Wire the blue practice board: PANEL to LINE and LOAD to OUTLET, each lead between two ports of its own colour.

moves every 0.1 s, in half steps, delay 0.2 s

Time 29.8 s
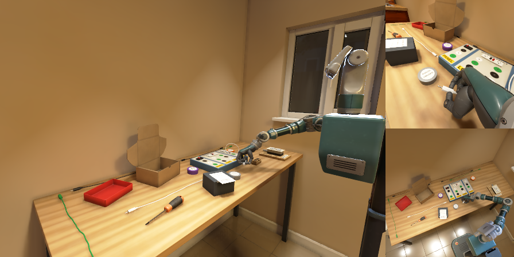C509 R584597529487589456404500528001t518536605i518558607m506545562r490542556l478542551e693532542

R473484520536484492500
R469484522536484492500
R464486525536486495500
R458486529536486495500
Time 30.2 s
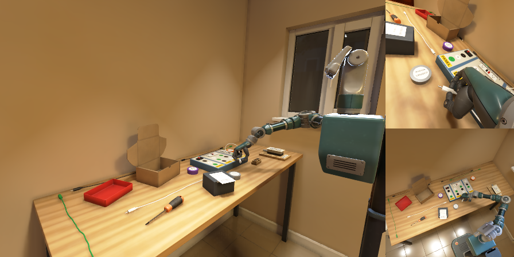C509 R579594534496597477402500518001t518536605i518558607m506545562r490542556l478542551e685526543

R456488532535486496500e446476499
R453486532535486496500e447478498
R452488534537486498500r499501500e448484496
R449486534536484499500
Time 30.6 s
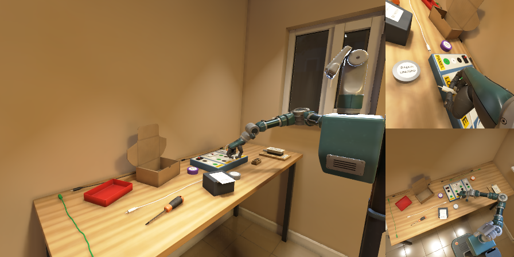C509 R570592541501600502400501508001t518536605i518558607m506545562r490542556l478542551e675522543

R451486536536484499500
R451484536536486502500t501508496i502492495
R454484535536486502500t501510495i502490494
R455482534536486502500t501512494i502488493
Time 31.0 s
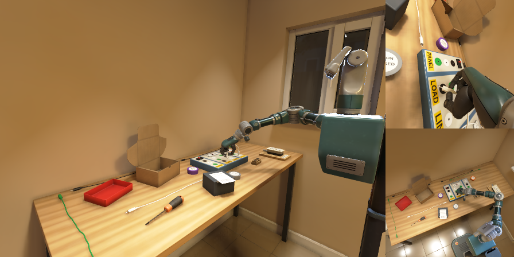C509 R560590550500597526400501497001t518536605i518558607m506545562r490543556l478542551e665519542

R459480532538486503500t501513493i502488493e466492492
R462478527536484505500t501508496i502492496r500501499e475496494
R468478523535484506500t501506498i501494497e479496494
R472478521535486506500
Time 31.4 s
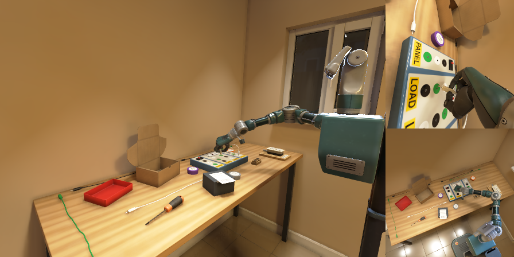C509 R551586558495587549401501488000t518536605i519558607m506545562r489543556l478542551e657518541

R476478519537486508500t501506497
R478484516534486508500
R480494517530486507500
R481506516522490507500
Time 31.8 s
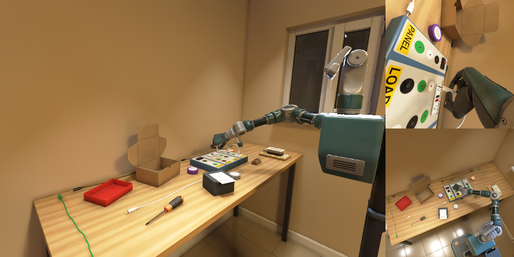C509 R545581564485572568403501477001t518535606i518558607m506545562r490543556l478542551e654518540

R487526510512494504500
R494534505506498502500
R498526499
hold
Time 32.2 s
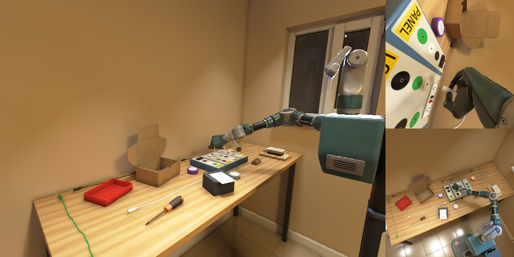C509 R541583567478562575404501471001t518535606i518558607m506545562r490543556l478542551e653523540

hold
hold
R501498498
hold
hold
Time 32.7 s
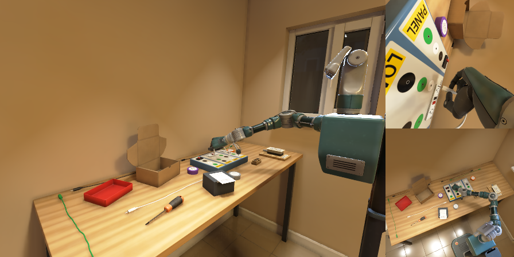C509 R541586567478562576404501471001t518535606i518558607m506545562r490543556l478542551e653526540

R501500498
hold
hold
R500498497
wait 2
R500502497508500503500
R501506496520500507500
R502512497527500510500
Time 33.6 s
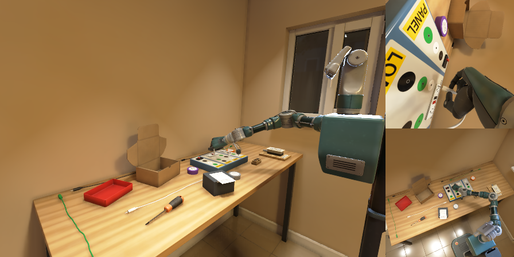C509 R541586567478561576404500471001t518535606i518558607m506545562r490543556l478542551e653526540

R502512497529500514500
R502514497523500512500
R501514496515500506500
R500512497
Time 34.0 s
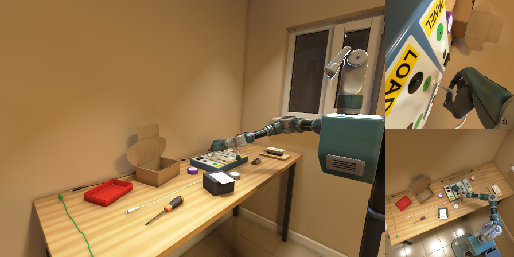C509 R541588567473546585404498471001t518535606i518558607m506545562r490543556l478542551e655534540

R500512497
R500512497
R501512496
R500508497
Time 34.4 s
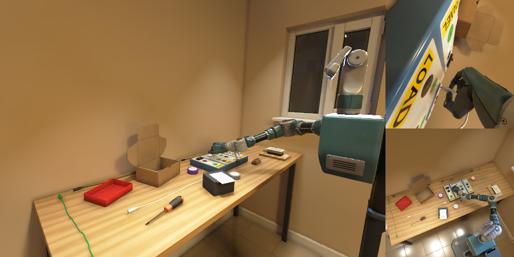C509 R541590567473542587404498471001t518535606i518558607m506545562r490543556l478542551e655540540

hold
R501504498t501509496i502492496
Rt501511494i502490494e500496500
Rt501512493i502489493
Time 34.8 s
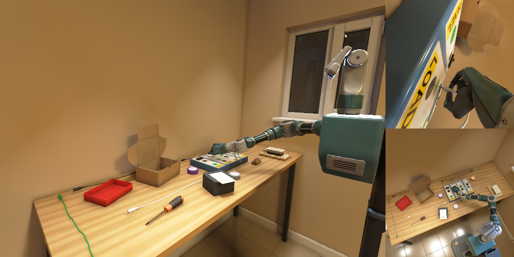C509 R541591567473541587404497471001t517536605i519558607m506545562r490543556l478542551e655541540

Rt502514492i502487492
Rt502516491i503485491
R501504496t503520487i504481487
R505508494498500499500t504522485i503479484
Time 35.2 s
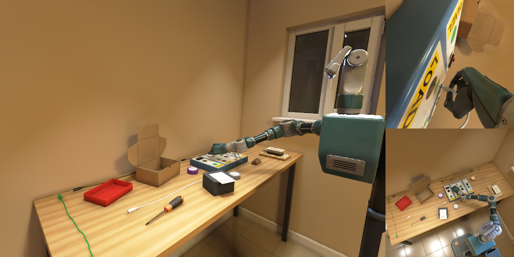C509 R541591567472541587404497471000t517536605i520558607m506545562r490543556l478542551e655540540

R506512492496500499500t504523484i504477483
R506518492494500498500
R506524492
R506522492497500498500
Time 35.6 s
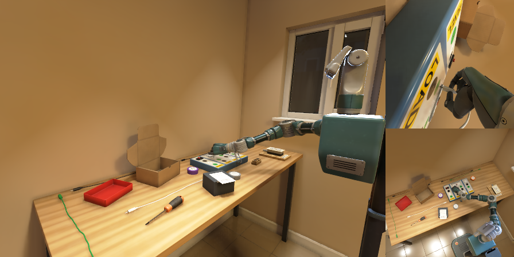C509 R541592567473543586404497471000t517537605i519558607m506545562r490543556l478542551e655540540

R508524493
R506522495
hold
hold
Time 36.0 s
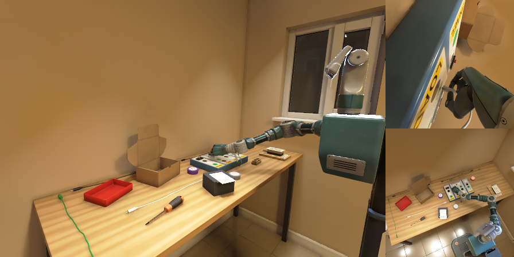C509 R541594567473544586404496471000t515537605i518559608m506545562r490543556l478542551e655541539

hold
R506516495t507523484i506476482
R506518495
hold
hold
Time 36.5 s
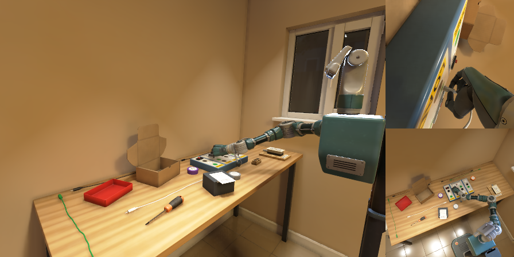C509 R541594567473544586404496471000t515538605i518559608m506545562r490543556l478542551e655542539

R502510497i506476481
R500504497
R500498497
R501496496
R501498496
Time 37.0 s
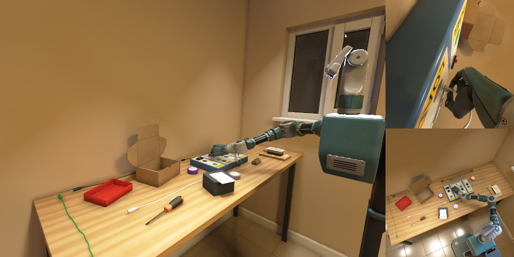C509 R541594567473544585404497471000t516537605i518558608m506545562r490543556l478542551e655541539

R501502496t505522485i506477483
Rt505520487i505479485
Rt504516491i504483489
Rt504518489i504481487
Rt505520487i505479485
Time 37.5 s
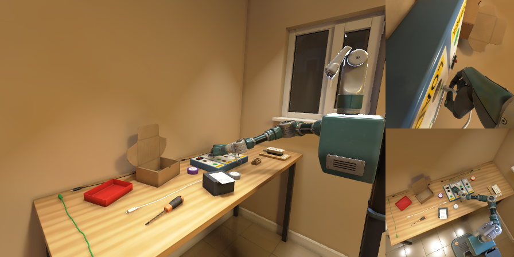C509 R541594567473544585404497471000t517537606i518558608m506545562r490543556l478542551e655541539

Rt505523484i506477482
R500498497500500500500t505524483
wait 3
Rt503515491i503484490
Rt501503499i501497499
Rt500499500i500501500
Rt499498500
Rt500498500i499502500
Rt500498500i499502500
Rt500498500i499503500
Rt500498500
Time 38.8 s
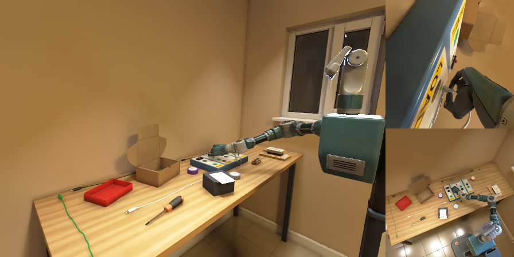C509 R541594567473545585404497471003t517534606i518560608m506545562r490543556l478542551e655541539

R502490491t500496500i500504500m500499504r500499502l500499501
R508470476t500495501i499504500m500499506r500498506l501498505
R512442464498500499500i500503500m500500506r500498504l501499504
R513416460492504497500m500500506r500497504l500500504
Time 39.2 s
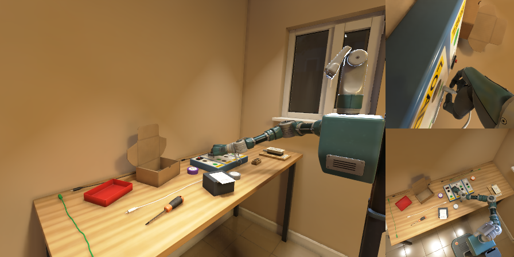C509 R541594567473545585404497471008t517531606i518563608m506545563r490543556l478541551e655541539

R508406466484510495500m500500505r500498504l500499504e498422506
R503418480474516491500m500499505l501499504
R499436492469518492500l501499503
R498448496466520492500r500500502
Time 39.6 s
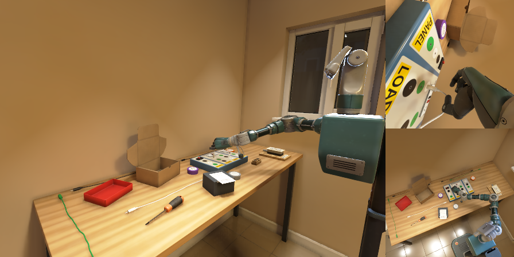C509 R544580560476549584403497474013t517527607i518566608m506544571r490540562l478540556e657531541

R500456500465522494500
R501462498464522495500r500501501
R503468500465522496500r500501501
R503474500464522498500
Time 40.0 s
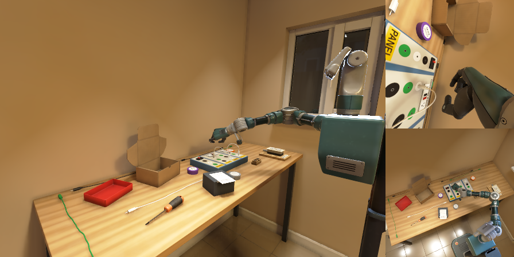C509 R544569559490568573401499488012t517527607i518566608m506543574r490539565l479539559e654519540

R504478505466522499500
R505486506464522501500
R505490506466522502500
R507496508468522503500
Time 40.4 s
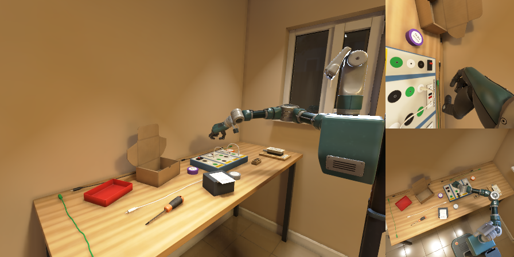C509 R545564559502584554400499504012t517527607i518566608m506543574r490540566l479539559e651516539

R507498508470520503500
R505500506475518504500
R505500504482512504500
hold
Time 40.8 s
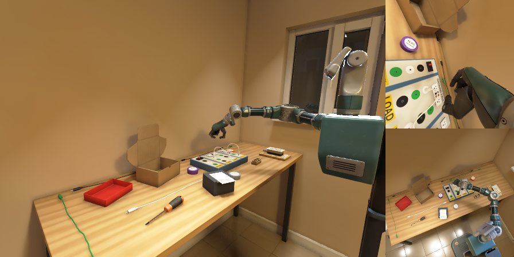C509 R546563560507594533402500519012t517527607i518566608m506543574r490540566l479539559e651517539

R501500498497502500500
hold
hold
hold
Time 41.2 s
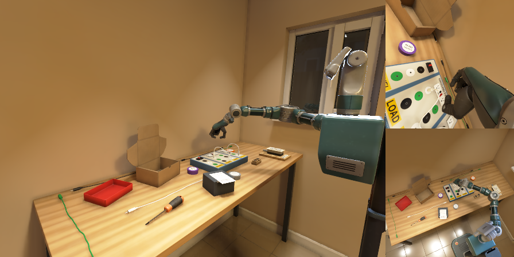C509 R547564561507597524403501524012t517527607i518566608m506543574r490540566l479539559e651518539

hold
hold
R501498496
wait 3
B501500500
B507500500
B516500500
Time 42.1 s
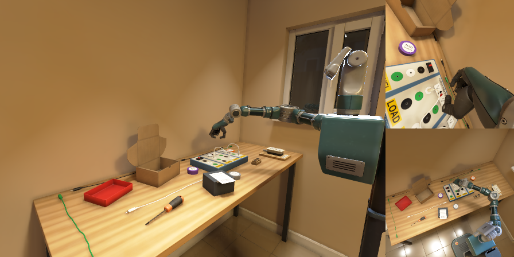C509 R547564561507597524403501524012t517527607i518566608m506543574r490540566l479539559e651518539

B527500500
B536500500
R498502499 B543500500
B547500500
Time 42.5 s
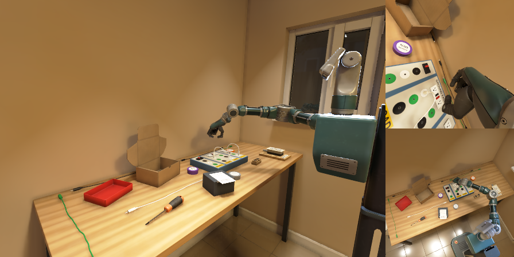C509 R540564567507597524403501524012t517527607i518566608m506543574r490540566l479539559e644518545

B548500499
B548500499
B546500500
B542500500
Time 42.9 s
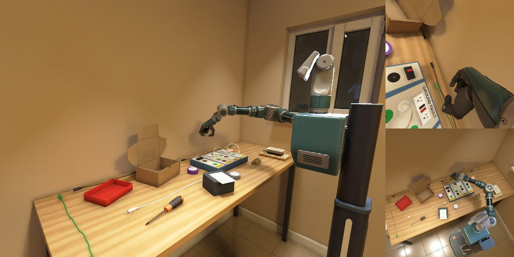C509 R529564579507597524403501524012t517527607i518566608m506543574r490540566l479539559e634518555

B536500500
B528500500
B518500500
hold
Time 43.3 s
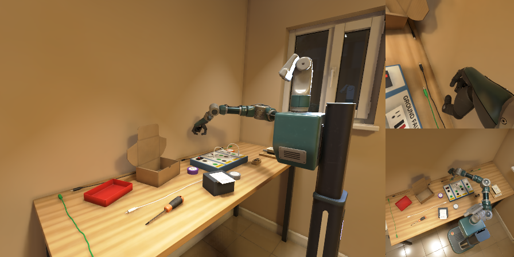C509 R517564591507597524403501524012t517527607i518566608m506543574r490540566l479539559e622518568

hold
hold
hold
hold
